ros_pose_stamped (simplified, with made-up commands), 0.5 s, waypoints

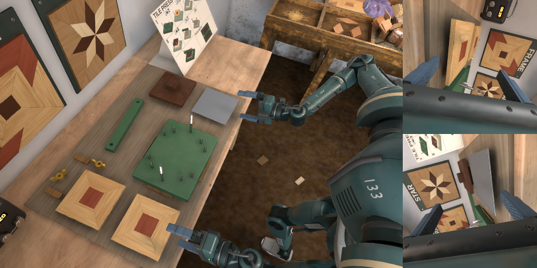R 470 -286 92, 96 -3 -26, -26 1 -97, 110. L 475 255 88, 97 3 -26, 26 -1 97, 110. Base. Camera 381 409 848, 19 -54 -82, -91 -41 6
right_pose: {position: {x: 0.4702, y: -0.2864, z: 0.0923}, orientation: {x: -0.552, y: 0.571, z: -0.435, w: 0.424}}
right_gripper: {position: 0.1100}
left_pose: {position: {x: 0.4753, y: 0.2550, z: 0.0876}, orientation: {x: 0.556, y: 0.566, z: 0.440, w: 0.420}}
left_gripper: {position: 0.1100}
base: {forward: 0.0000, left: 0.0000, turn_left: 0.000}

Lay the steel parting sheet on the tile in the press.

right_pose: {position: {x: 0.4703, y: -0.2864, z: 0.0922}, orientation: {x: -0.552, y: 0.571, z: -0.435, w: 0.424}}
left_pose: {position: {x: 0.5212, y: 0.2516, z: 0.0795}, orientation: {x: 0.536, y: 0.560, z: 0.459, w: 0.435}}
base: {forward: 0.0002, left: 0.0001, turn_left: 0.000}
